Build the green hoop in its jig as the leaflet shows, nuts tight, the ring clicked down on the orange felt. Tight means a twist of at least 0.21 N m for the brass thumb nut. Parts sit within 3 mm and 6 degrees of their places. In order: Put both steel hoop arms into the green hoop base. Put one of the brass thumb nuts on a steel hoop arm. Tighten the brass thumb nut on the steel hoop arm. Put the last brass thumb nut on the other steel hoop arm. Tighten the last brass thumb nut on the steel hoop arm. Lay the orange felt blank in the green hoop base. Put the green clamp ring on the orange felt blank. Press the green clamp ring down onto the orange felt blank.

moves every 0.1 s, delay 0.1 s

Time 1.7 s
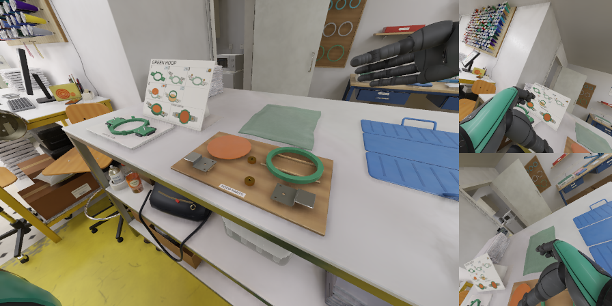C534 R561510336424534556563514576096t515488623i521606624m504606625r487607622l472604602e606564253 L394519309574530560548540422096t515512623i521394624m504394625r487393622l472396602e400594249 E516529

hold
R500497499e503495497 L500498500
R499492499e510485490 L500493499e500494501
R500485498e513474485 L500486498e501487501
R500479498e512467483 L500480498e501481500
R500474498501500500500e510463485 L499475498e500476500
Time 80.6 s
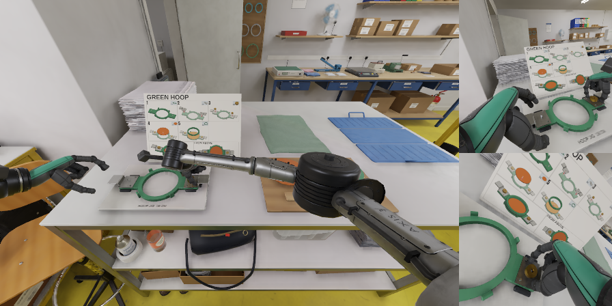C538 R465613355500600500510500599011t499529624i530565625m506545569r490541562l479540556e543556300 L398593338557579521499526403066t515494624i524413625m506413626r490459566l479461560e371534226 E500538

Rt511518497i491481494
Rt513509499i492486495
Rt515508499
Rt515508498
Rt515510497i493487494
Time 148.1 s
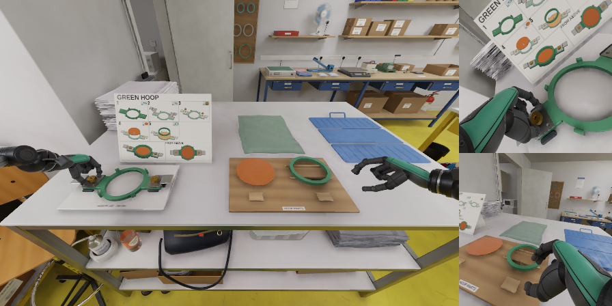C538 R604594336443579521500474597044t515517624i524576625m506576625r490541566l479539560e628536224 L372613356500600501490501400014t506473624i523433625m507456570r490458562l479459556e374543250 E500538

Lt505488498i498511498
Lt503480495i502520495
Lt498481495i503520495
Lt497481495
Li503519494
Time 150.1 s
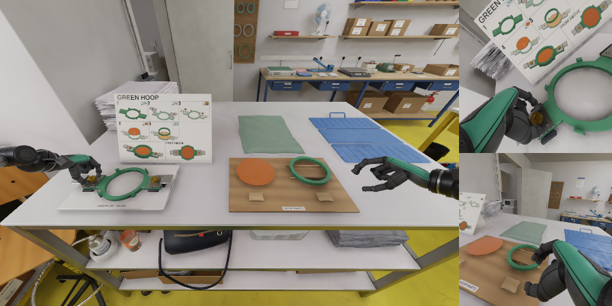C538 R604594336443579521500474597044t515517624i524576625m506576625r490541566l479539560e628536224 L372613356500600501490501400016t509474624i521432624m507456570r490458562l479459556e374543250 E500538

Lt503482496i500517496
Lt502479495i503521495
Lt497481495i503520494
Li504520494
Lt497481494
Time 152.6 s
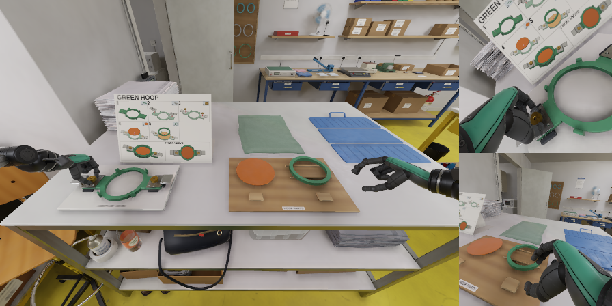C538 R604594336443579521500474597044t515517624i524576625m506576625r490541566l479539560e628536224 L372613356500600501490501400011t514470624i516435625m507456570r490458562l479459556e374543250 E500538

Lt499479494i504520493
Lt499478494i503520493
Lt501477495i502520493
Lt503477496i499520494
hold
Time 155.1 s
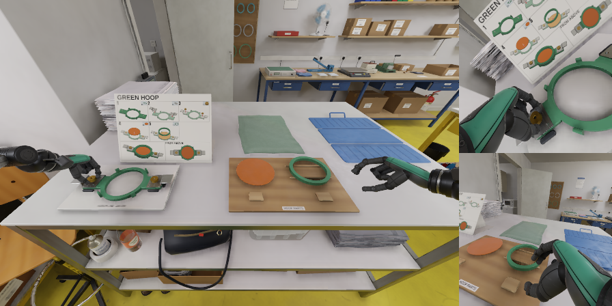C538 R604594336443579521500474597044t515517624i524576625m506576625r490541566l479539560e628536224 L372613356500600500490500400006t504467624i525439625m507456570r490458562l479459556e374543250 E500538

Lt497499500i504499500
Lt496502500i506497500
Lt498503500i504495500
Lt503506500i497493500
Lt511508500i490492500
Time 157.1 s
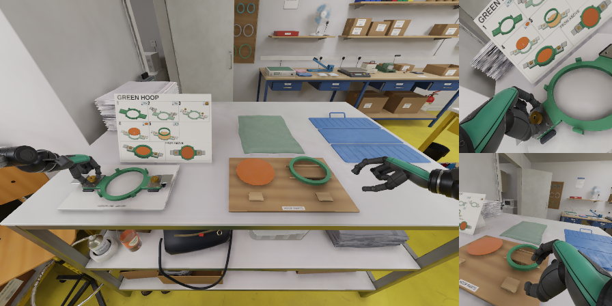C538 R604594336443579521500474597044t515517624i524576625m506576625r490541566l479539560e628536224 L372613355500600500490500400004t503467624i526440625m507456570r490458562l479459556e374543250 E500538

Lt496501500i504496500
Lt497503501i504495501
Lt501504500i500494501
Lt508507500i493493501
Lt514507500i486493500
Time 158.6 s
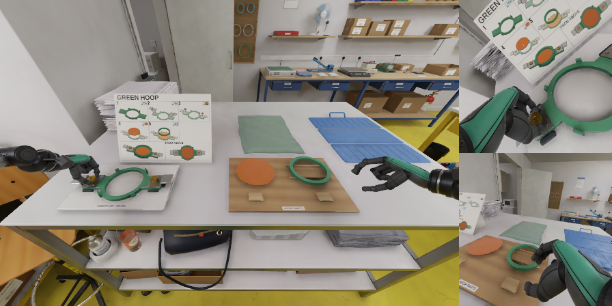C538 R604594336443579521500474597044t515517624i524576625m506576625r490541566l479539560e628536224 L372613356500600501490501400010t511470624i517435625m507456570r490458562l479459556e374543250 E500538

Lt502477495i502520493
Li499520493
Lt505478496
Lt497497500i504502500
Lt496499500i506500500
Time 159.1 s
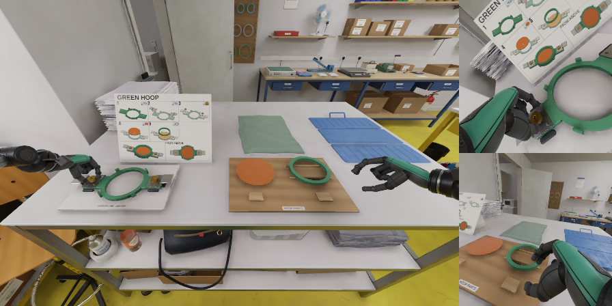C538 R604594336443579521500474597044t515517624i524576625m506576625r490541566l479539560e628536224 L372613356500600500490500400005t503467624i525439625m507456570r490458562l479459556e374543250 E500538

Lt495501500i506498500
Lt498502500i502496500
Lt505506500i495493500
Lt512508500i488492500
Lt515507500i485494500
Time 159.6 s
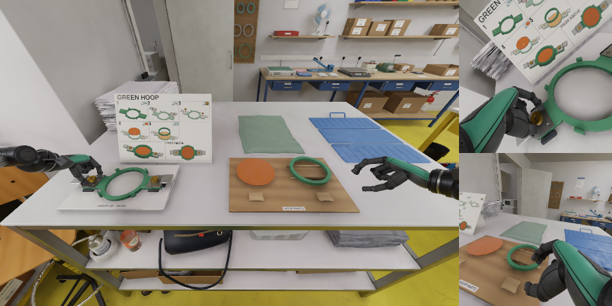C538 R604594336443579521500474597044t515517624i524576625m506576625r490541566l479539560e628536224 L372613356500600501490500400009t499469625i530436625m507456570r490458562l479459556e374543250 E500538

Lt512502499i490498500
Lt507492498i496507499
Lt503482496i500517496
Lt502480495i502521495
Lt497481495i503519494
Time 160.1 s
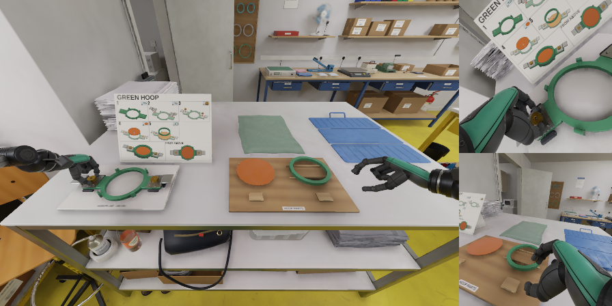C538 R604594336443579521500474597044t515517624i524576625m506576625r490541566l479539560e628536224 L372613356500600501490501400012t515471624i516434625m507456570r490458562l479459556e374543250 E500538

Li504519494
Lt497481494i504520493
Lt499480494i503520493
Lt500479494i502520493
Lt501478495i502520493
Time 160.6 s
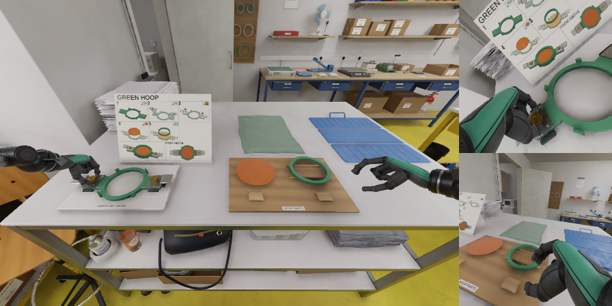C538 R604594336443579521500474597044t515517624i524576625m506576625r490541566l479539560e628536224 L372613356500600501490501400010t510470624i520436625m507456570r490458562l479459556e374543250 E500538

Lt502477495i501520493
Lt504477496
Lt506478496i496519494
Lt497499500i503499501
Lt496502500i505496501
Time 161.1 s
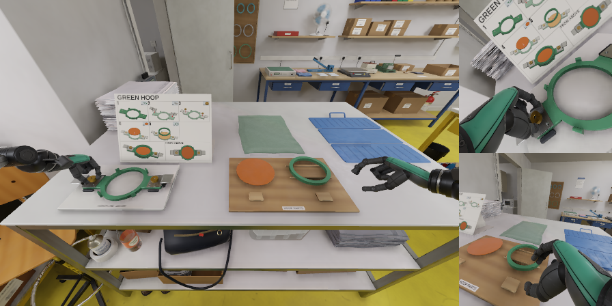C538 R604594336443579521500474597044t515517624i524576625m506576625r490541566l479539560e628536224 L372613355500600500490500400002t502465624i528442624m507456570r490458562l479459556e374543250 E500538

Lt497503500i503494500
Lt502505500i498493500
Lt509507500i491492500
Lt515508500i486493500
Lt514504500i487496500
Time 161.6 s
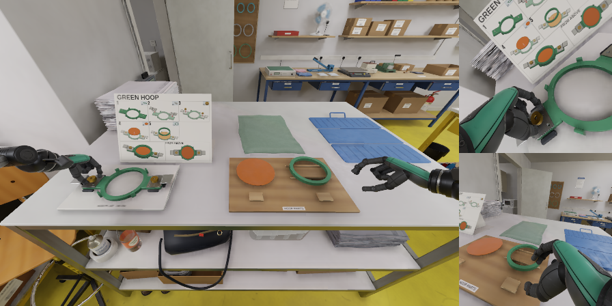C538 R604594336443579521500474597044t515517624i524576625m506576625r490541566l479539560e628536224 L372613356500600500490500400011t502471624i528435625m507456570r490458562l479459556e374543250 E500538

Lt509497499i493503499
Lt504486497i498513497
Lt502480495i502520495
Lt497481495i503520495
Li504519494
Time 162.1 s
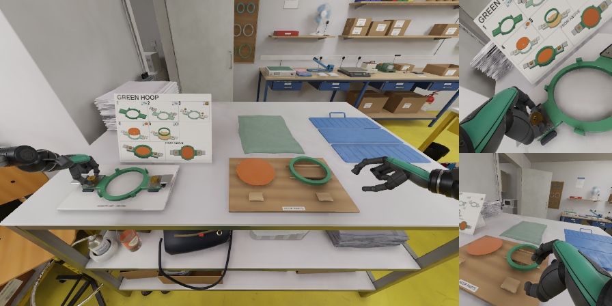C538 R604594336443579521500474597044t515517624i524576625m506576625r490541566l479539560e628536224 L372613356500600501490501400011t515471624i515434625m507456570r490458562l479459556e374543250 E500538

Lt497481494i504520493
Lt499480494
Lt500479494i502520493
Lt501478495i502520493
Lt502477495
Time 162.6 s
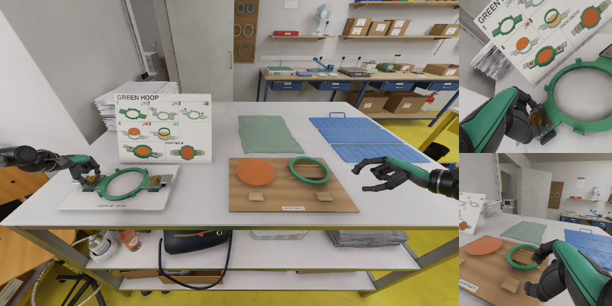C538 R604594336443579521500474597044t515517624i524576625m506576625r490541566l479539560e628536224 L372613356500600501490501400010t509470624i520436625m507456570r490458562l479459556e374543250 E500538

Li499519493
Lt506478496i497519494
Lt497498500i503501500
Lt496500500i505498500
Lt496502500i505496500
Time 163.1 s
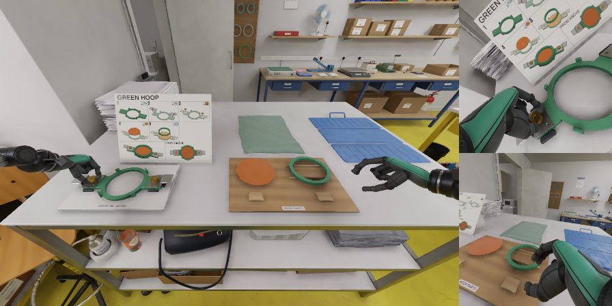C538 R604594336443579521500474597044t515517624i524576625m506576625r490541566l479539560e628536224 L372613355500600500491500400003t501466624i528441625m507456570r490458562l479459556e374543250 E500538

L500501501t499503500i501495500
Lt506506500i494493500
Lt513508500i487492500
Lt515506500i485494500
Lt511500499i490499500
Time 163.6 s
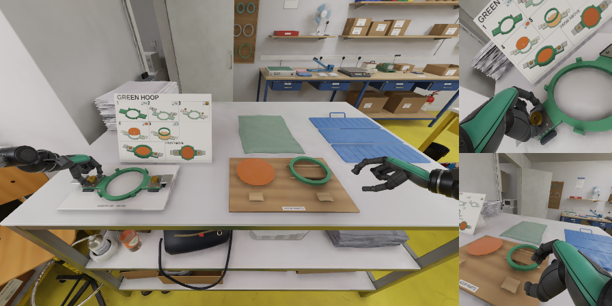C538 R604594336443579521500474597044t515517624i524576625m506576625r490541566l479539560e628536224 L372613356500600501490501400013t505472624i525434624m507456570r490458562l479459556e374543250 E500538

Lt505490498i496509499
Lt503481496i501519496
Lt502480495i503520495
Lt497481495i503520494
Lt497481494i504520493
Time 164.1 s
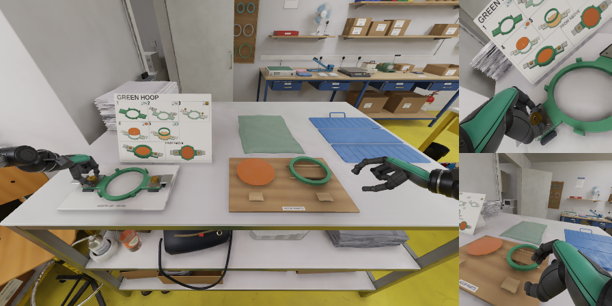C538 R604594336443579521500474597044t515517624i524576625m506576625r490541566l479539560e628536224 L372613356500600501490501400011t515471624i515434625m507456570r490458562l479459556e374543250 E500538

Lt497481494
Lt498480494i504521493
Lt499479494i503521493
Lt501478495i503521493
Lt503477495
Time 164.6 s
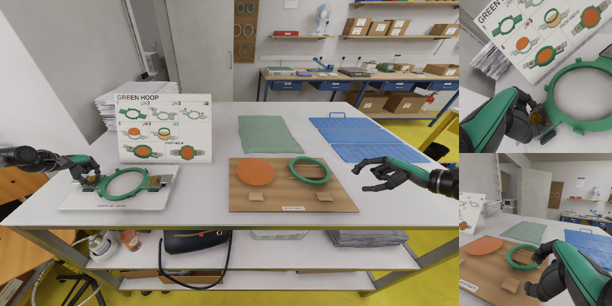C538 R604594336443579521500474597044t515517624i524576625m506576625r490541566l479539560e628536224 L372613356500600501490501400009t508470624i521436625m507456570r490458562l479459556e374543250 E500538

Li498519493
Lt506478496i495518494
Lt496499500i503499500
Lt495501500i506497500
Lt497503500i504495500
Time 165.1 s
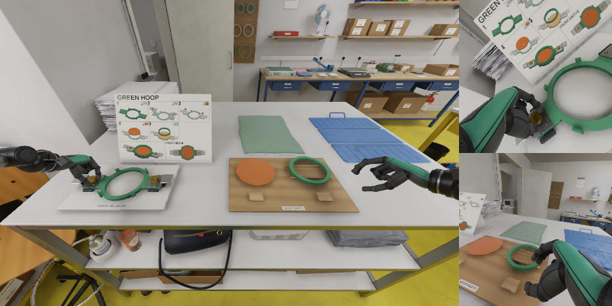C538 R604594336443579521500474597044t515517624i524576625m506576625r490541566l479539560e628536224 L372613355500600500490500400003t501466624i527441625m507456570r490458562l479459556e374543250 E500538

Lt503506500i498493500
Lt511508500i490492500
Lt515507500i486493500
Lt513503499i488496500
Lt508494498i494505499
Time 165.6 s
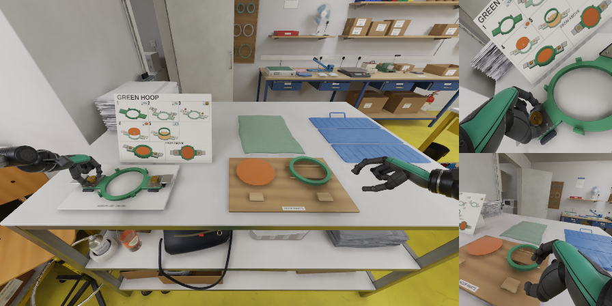C538 R604594336443579521500474597044t515517624i524576625m506576625r490541566l479539560e628536224 L372613356500600501490501400015t508474624i522433625m507456570r490458562l479459556e374543250 E500538

Lt504484496i499515497
Lt502480495i502521495
Lt497481495i503520494
hold
Lt497481495i504519494
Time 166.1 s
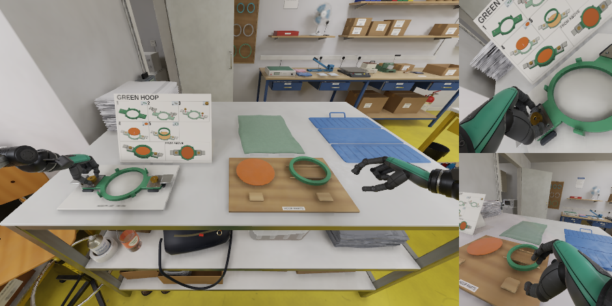C538 R604594336443579521500474597044t515517624i524576625m506576625r490541566l479539560e628536224 L372613356500600501490501400011t515470624i516435625m507456570r490458562l479459556e374543250 E500538

Lt498480494i504520493
Lt499479494
Lt500478495i502520493
Lt501477495
Lt503477496i499520494
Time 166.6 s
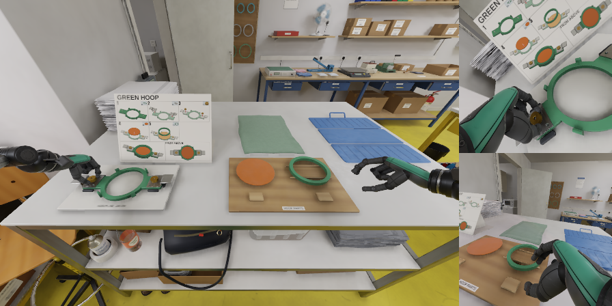C538 R604594336443579521500474597044t515517624i524576625m506576625r490541566l479539560e628536224 L372613356500600501490501400008t508469624i523437625m507456570r490458562l479459556e374543250 E500538

hold
Lt497498500i503500500
Lt496502500i504496500
Li504495500
Lt501505500i500494500
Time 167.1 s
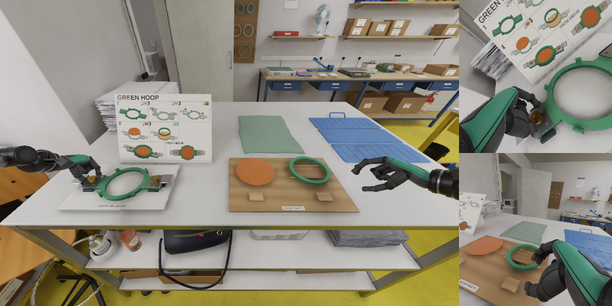C538 R604594336443579521500474597044t515517624i524576625m506576625r490541566l479539560e628536224 L372613356499600501490500400004t499466624i529440625m507456570r490458562l479459556e374543250 E500538

Lt508507500i493493500
Lt514508500i487493500
Lt514506500i486495501
Lt509498499i491501500
Lt505488497i497510498
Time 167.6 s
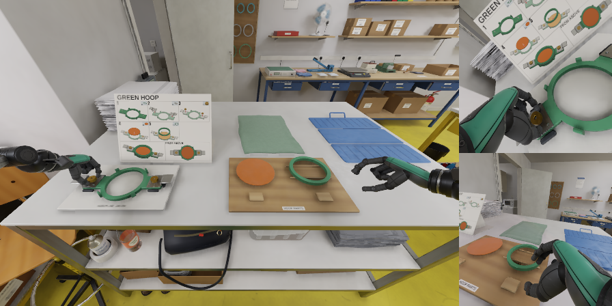C538 R604594336443579521500474597044t515517624i524576625m506576625r490541566l479539560e628536224 L372613356500600501490501400016t511475624i519432625m507456570r490458562l479459556e374543250 E500538

Lt503480495i502520495
Lt498481495i503521494
hold
Lt497481495i503519494
Lt499480494i504520493
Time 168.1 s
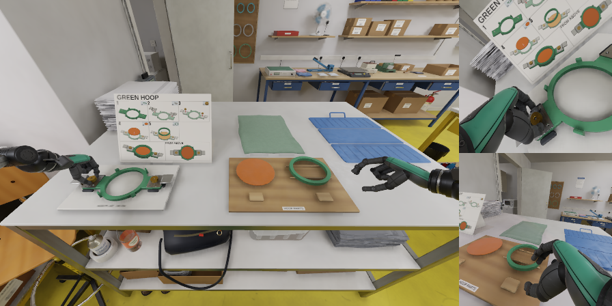C538 R604594336443579521500474597044t515517624i524576625m506576625r490541566l479539560e628536224 L372613356500600501490501400011t513470624i516435625m507456570r490458562l479459556e374543250 E500538

Lt499479494i504520493
Lt500478495i503520493
Lt501477495i501520493
Li500520493
Lt504477495i498520493
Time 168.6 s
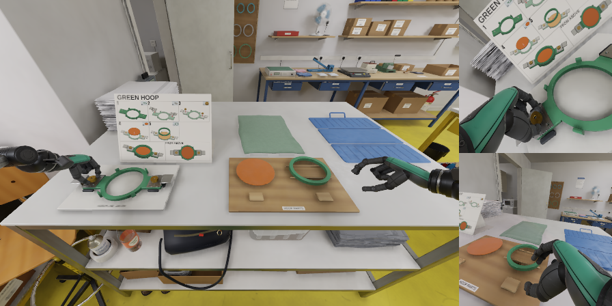C538 R604594336443579521500474597044t515517624i524576625m506576625r490541566l479539560e628536224 L372613356500600500490500400008t506469624i523437625m507456570r490458562l479459556e374543250 E500538

Lt496497500i504502500
Lt496500500i505499500
Lt496502500i506497500
Lt499503500i502496500
Lt505506500i495493500
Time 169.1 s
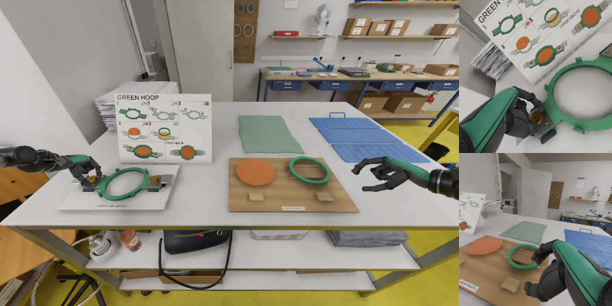C538 R604594336443579521500474597044t515517624i524576625m506576625r490541566l479539560e628536224 L372613356499600501490500400005t499467624i531439625m507456570r490458562l479459556e374543250 E500538

Lt512507500i488492500
Lt515506500i485494500
Lt511502499i489497500
Lt506492498i495507499
Lt503483496i500517497
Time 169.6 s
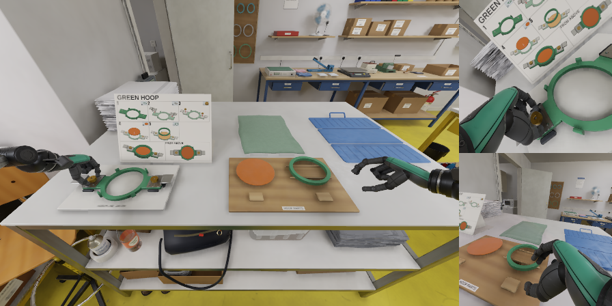C538 R604594336443579521500474597044t515517624i524576625m506576625r490541566l479539560e628536224 L372613356500600501490501400017t513475624i517431625m507456570r490458562l479459556e374543250 E500538

Lt502480495i502521495
Lt498481495i504520494
hold
Lt497481494i504520493
Lt499480494i503520493
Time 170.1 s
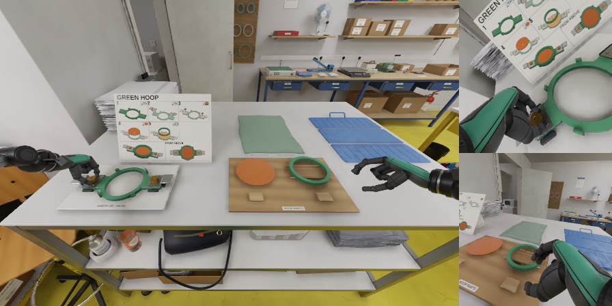C538 R604594336443579521500474597044t515517624i524576625m506576625r490541566l479539560e628536224 L372613356500600501490501400011t513470624i517435625m507456570r490458562l479459556e374543250 E500538

Lt499479495
Lt501478495i502520493
Lt502477495i500520493
Lt504477495
Li496519493
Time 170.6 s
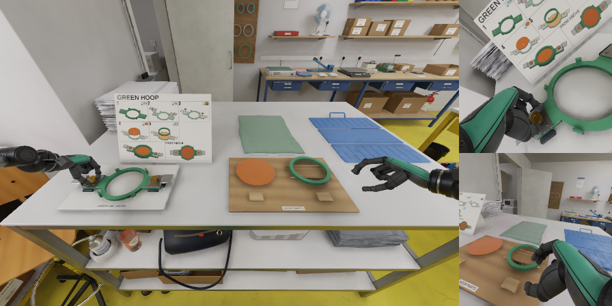C538 R604594336443579521500474597044t515517624i524576625m506576625r490541566l479539560e628536224 L372613355500600501490500400006t504468624i525439625m507456570r490458562l479459556e374543250 E500538

Lt497499500i503500500
Lt496502500i506497500
Lt497503500i504496500
Lt502505500i499494500
Lt509507500i491492500
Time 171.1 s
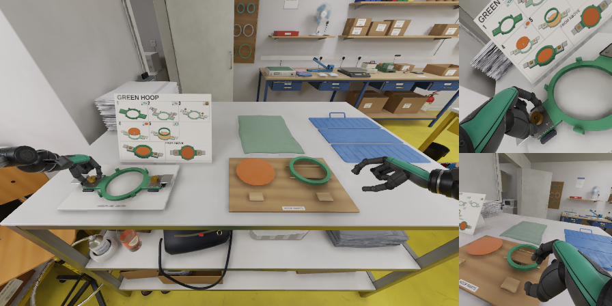C538 R604594336443579521500474597044t515517624i524576625m506576625r490541566l479539560e628536224 L372613356500600501490500400006t498467624i531438625m507456570r490458562l479459556e374543250 E500538

Lt515507500i486493500
Lt514504500i487496500
Lt509497499i493503500
Lt504486497i498513498
Lt502480495i502520495
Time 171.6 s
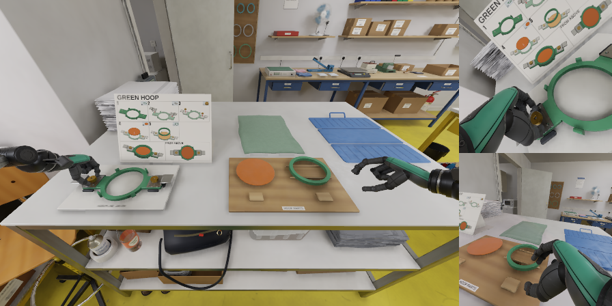C538 R604594336443579521500474597044t515517624i524576625m506576625r490541566l479539560e628536224 L372613356500600501490501400016t515474624i516431625m507456570r490458562l479459556e374543250 E500538

Lt497481495i503520494
hold
Lt497481495
Lt498480494i503520493
Lt499479494i504520493
